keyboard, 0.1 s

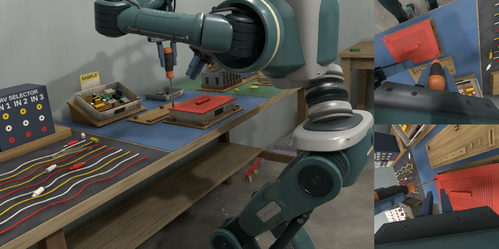R -4 230 1254, -54 74 -41, 47 66 59, 19. L -76 175 1198, 1 100 1, -94 1 -35, 29. Base. Camera 376, -3 31 95, 100 8 0

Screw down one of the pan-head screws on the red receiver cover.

L> a1 e12 x29
